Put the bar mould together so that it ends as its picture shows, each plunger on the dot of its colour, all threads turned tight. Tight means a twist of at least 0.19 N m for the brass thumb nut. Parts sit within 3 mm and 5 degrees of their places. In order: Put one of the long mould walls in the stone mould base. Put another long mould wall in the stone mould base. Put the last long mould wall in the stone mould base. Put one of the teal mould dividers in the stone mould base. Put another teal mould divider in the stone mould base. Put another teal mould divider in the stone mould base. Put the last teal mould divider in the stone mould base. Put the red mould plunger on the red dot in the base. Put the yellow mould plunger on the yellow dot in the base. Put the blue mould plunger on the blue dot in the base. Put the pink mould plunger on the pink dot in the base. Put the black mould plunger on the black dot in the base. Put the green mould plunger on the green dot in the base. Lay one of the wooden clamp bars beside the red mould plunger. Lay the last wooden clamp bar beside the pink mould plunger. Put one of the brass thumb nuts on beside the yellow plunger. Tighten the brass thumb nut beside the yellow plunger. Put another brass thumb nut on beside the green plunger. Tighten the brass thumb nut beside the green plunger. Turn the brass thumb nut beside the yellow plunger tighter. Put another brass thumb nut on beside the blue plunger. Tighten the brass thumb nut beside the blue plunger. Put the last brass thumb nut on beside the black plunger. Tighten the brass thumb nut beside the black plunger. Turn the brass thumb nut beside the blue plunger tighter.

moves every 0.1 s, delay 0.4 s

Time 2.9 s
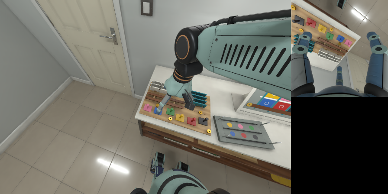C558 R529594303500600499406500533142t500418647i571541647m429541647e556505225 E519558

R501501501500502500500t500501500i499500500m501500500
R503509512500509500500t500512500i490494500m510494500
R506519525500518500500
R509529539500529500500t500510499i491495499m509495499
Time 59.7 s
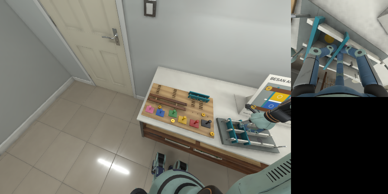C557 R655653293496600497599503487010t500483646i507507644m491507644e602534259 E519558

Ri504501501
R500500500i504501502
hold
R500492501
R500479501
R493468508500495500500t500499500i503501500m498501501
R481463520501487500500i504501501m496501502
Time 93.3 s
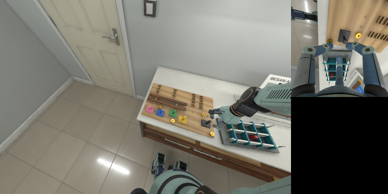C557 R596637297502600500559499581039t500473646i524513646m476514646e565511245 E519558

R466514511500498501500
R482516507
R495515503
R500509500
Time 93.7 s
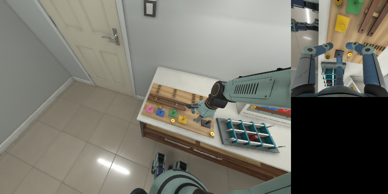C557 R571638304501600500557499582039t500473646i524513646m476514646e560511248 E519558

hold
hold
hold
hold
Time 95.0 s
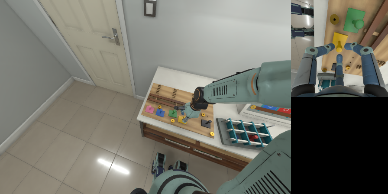C557 R565651306500600500556500583028t500478646i520511646m481511647e560516259 E519558

Rt500504500i497498500m505498500
Rt500504501i497498501m505497500
R500498500t500501500i500501500m501499499
R500485500t500508495i490494494m512493493
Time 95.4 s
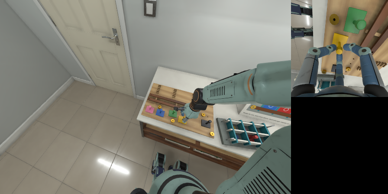C557 R565652306500600500556500583018t500483646i516509646m486508647e560517259 E519558

R501470500t500517490i479488486m522487484
R505453499t500522486i473484480m528483478
R513444498t500519489i476486484m525485482
R533454495500498500500t500521487i474486481m526484479
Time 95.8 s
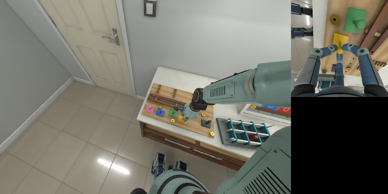C557 R565651306500600500556500583015t500485647i515509647m488507647e560515257 E519558

R552475491500497500500
R564489490500496500500
R567497489499496500500
R568500489499496499500
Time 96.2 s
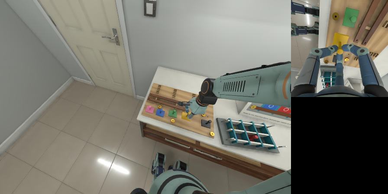C557 R569631306500600501555499583011t500487646i514507645m490506646e559509242 E519558

R569501489500496498500
R570501488500496498500
R568501488500496499500
R568502488500495499500
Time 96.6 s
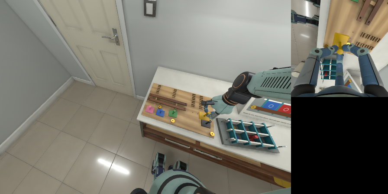C557 R596626302499600501550500586011t500487645i514508645m490506646e565510243 E519558

R566505489499496499500
R554516491499497499500
R537526494500498498500
R519526497
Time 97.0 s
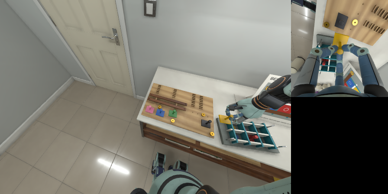C557 R625626298499600501545499589011t500487645i514508645m490506646e577514248 E519558

R506520498500499499500
R501511499t500518489i477487484m524486482
R500504500t500514493i481490489m519489488
hold
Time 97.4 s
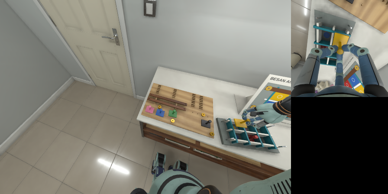C557 R645634295499600501541499591011t500487645i514508645m490506646e588521252 E519558

Rm519489487
hold
hold
R500501499500501499500
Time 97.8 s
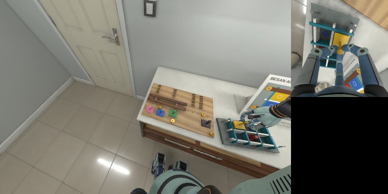C557 R645638294500600501540499592011t500487646i514508645m490506646e590523253 E519558

R500502499500501498500
R500503499500500498500
R500503500
R500505500
R500507500
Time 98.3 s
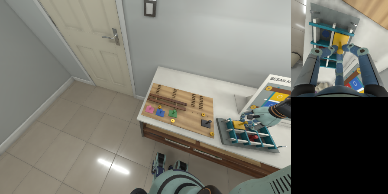C557 R645638294501600501541499591012t500487646i514508645m490506646e589522253 E519558

R500505499
R500502500
hold
R500500500
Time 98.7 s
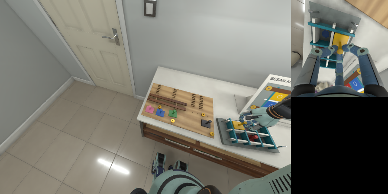C557 R645640294502600501541498591012t500487646i514508645m489506646e590523254 E519558

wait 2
R500507500
R500514500
R500517500
R500516500
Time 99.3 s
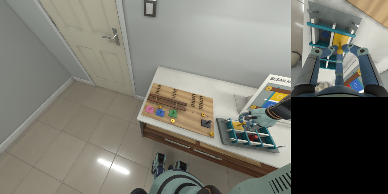C557 R645641294502600501541498591012t500487646i514508645m489506646e590523254 E519558

R500511500
R500506500
R500503500
hold
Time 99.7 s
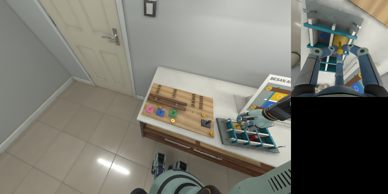C557 R645647294502600501541499591012t500487646i514508645m490506646e593526256 E519558

hold
Rt500511494i486492492m515492491
Rt500504498i495497497m505497497
Rt500499500i501501500m499500500
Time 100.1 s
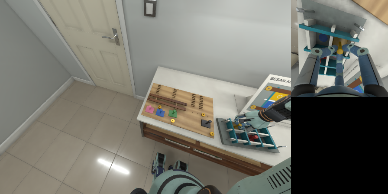C557 R645649294502600501541498591012t500487646i514508645m489506646e593527257 E519558

Rt500497500i502502500m497501500
Rt500495500i504502500m496502500
Rt500487500i511506500m487507499
Ri508505501m489506500
Rt500493500i504503500m493504500
Ri501501500
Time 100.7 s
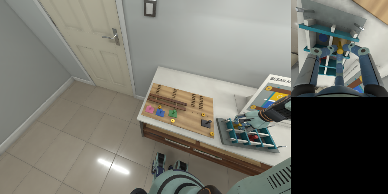C557 R645649294502600501541498591017t500484646i516509646m487508647e593527257 E519558

hold
hold
R500499500
R499495500
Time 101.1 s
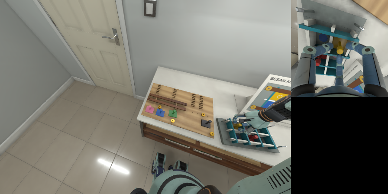C557 R646649294502600501541498591039t500472646i524514646m477513646e593527257 E519558

R497484501
R490475502
R471473507
R452479511
R441488514500500501500
R439496514
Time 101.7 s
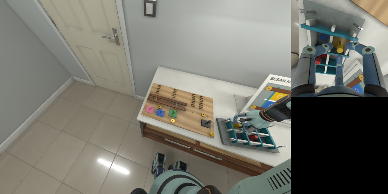C557 R644645294502600501541498591039t500472646i524514646m477513646e590523255 E519558

R437500514
R435501515500501501500
R435500515
R437500515500500502500
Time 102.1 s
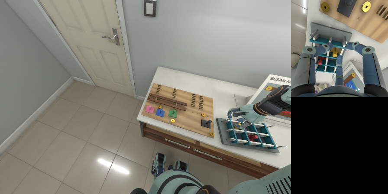C557 R624637299502600501541498591039t500472646i524514646m477513646e576516251 E519558

R436501515
R436501515
R436500515500501502500
R436500515
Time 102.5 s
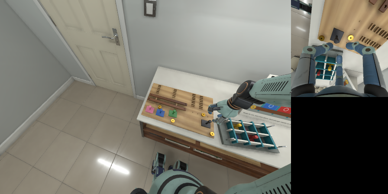C557 R596637304503600501542498591039t500472646i524514646m477513646e566513249 E519558

R435501515
R435501515
R435501515500500502500
R438502514
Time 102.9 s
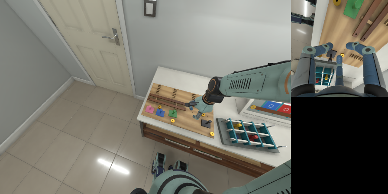C557 R569637310502600500542499591039t500472646i524514646m477513646e559512251 E519558

R448508512500500502500
R460514509
R478517505
R493516502
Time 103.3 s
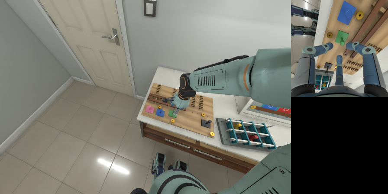C557 R541637316502600500542499591039t500472646i524514646m477513646e551514256 E519558

R499510500
R500504500
hold
hold
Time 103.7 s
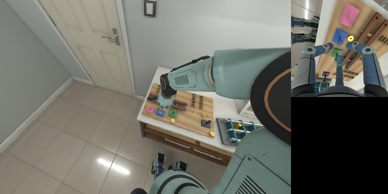C557 R528643319501600500543500591039t500472646i524514646m477513646e546518262 E519558

hold
R500508500t500504500i497498500m504498500
R500516500
R500517500t500504500m504498500
R500513500t500504500i497498500m504498500
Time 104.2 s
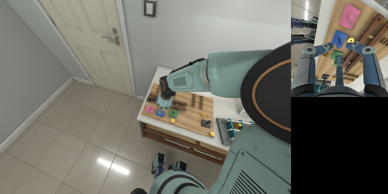C557 R527644319500600500542500591039t500472646i524514646m477513646e546518263 E519558

R501509499t500504500i497498500m504498500
R501506500t500504500i497498500m504498500
Rt500504500i497498500m504498500
Rt500504500i497498500m504498500
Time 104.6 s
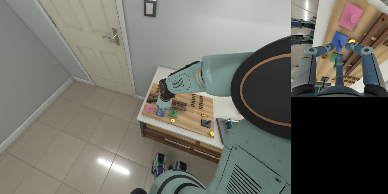C557 R527650319500600500543500590031t500477646i521512646m480511646e545521267 E519558

Rt500504500i497498500m504497500
Rt500504500i497498500m504497500
Rt500504500i497498500m504497500
R500498500t500499500i496498500m500500499
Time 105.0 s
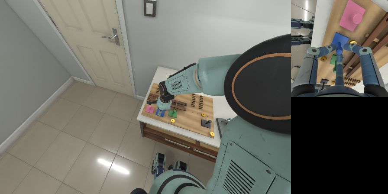C557 R528652319500600500543500591021t500482646i518510646m485509647e545522268 E519558

R499486500t500504498i496498498m506496497
R500470500t500513493i485492491m517490489
R504453499t500518491i481489488m522487486
R510444496t500518491i480489487m522487485
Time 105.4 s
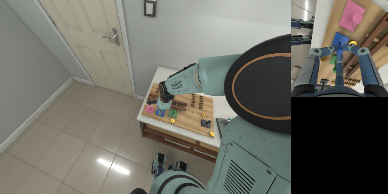C557 R528652319500600500543500591015t500485647i515508647m488507648e545522268 E519558

R529455489499499500500t500519489i478487485m524486483
R548471484499498500500t500521488i475486482m526484480
R559488480499497500500t500522487i474485481m527483479
R563497478500497499500
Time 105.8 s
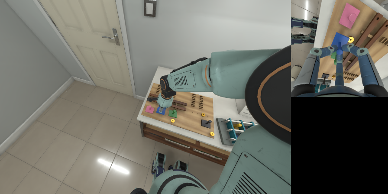C557 R529637319500600501542499591012t500486646i513507646m489507646e549514256 E519558

R563500478500498499500
R563500478499498499500
R564500478499497498500
R565501477499497498500
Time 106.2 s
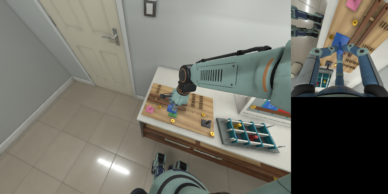C557 R549626312499600500539500592011t500487646i513508645m490507646e556509243 E519558

R565501476499497499500
R565501477499497499500
R564501478500498498500
R564501477499498498500
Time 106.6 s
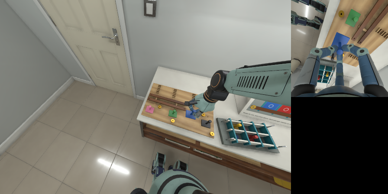C557 R576626303499600500536500593011t500487646i513508645m490507646e559508238 E519558

R565501477499497498500
R565501477499497499500
R564502477499497499500
R561505478
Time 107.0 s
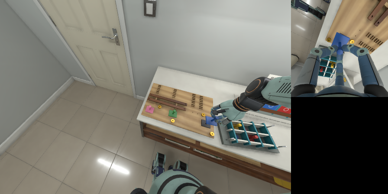C557 R603626293499600501532500595011t500487646i513508645m490507646e565509240 E519558

R550516482500498498500
R534526487
R518527493499499499500
R506520498
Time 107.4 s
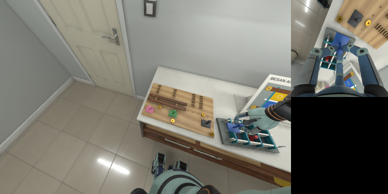C557 R631626284499600500528500596011t500487646i513508645m490507646e577513243 E519558

R501511500
Rt500516491i481487487m520486486
Rt500515492i482488489m518487488
Ri482488488
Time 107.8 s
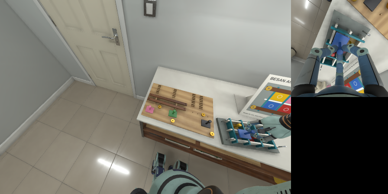C557 R643636280499600500526501597011t500487646i513508645m490507646e586518247 E519558

hold
hold
R501502499500499501500
R503504499
R503505499500499501500
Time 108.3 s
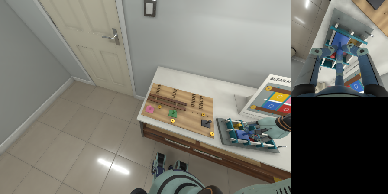C557 R643638280500600499526501597012t500486646i513507646m489506646e587518247 E519558

R501505500
R500506500
R500507500
R500504500
hold
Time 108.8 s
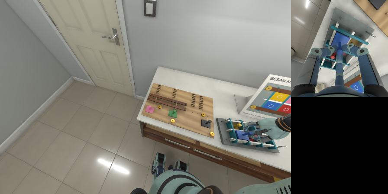C557 R644639280498600499525501597012t500486646i513507646m489506646e588519248 E519558

hold
R500507500
R500515500
R500518500
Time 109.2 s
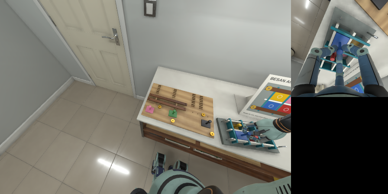C557 R644641280498600499525501597012t500486646i513507646m489506646e589520249 E519558

R500516500
R499511500
R500507500
hold
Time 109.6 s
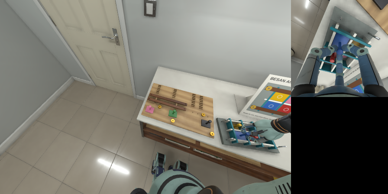C557 R644645280498600499525501597012t500486646i513507646m489506646e592522250 E519558

hold
Rt500513493i485490491m515489490
Rt500504498i495497497m505496497
Rt500499500i501501500m499500500
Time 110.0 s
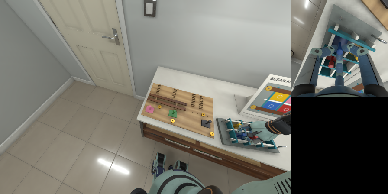C557 R644650280498600500525501597012t500486646i513507646m489506646e593523251 E519558

Rt500497500i503502500m497502500
Rt500495500i504502500m496502500
Rt500487500i511506500m487507500
Rt500490500i508505501m489506500
Ri505503501m493504500
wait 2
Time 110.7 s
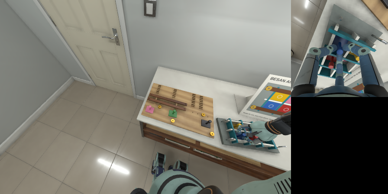C557 R644650280498600499525501597021t500481646i517510646m485509646e593524251 E519558

hold
R500499500
R499495500
R497485501
R492475503
R476472509500501500500
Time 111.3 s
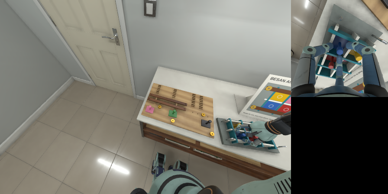C557 R644650280498600500525501597039t500473646i524514647m477514646e593523251 E519558

R458475515
R447486519500501500500
R442496521500502501500
R440500522501502501500
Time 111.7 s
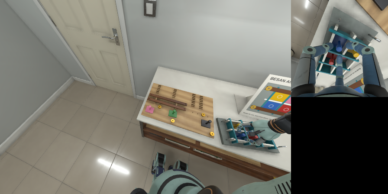C557 R641642281499600500525501597039t500473646i524514647m476514647e586518248 E519558

R441500522501502501500
R440500522
R439500522500502501500
R440500521
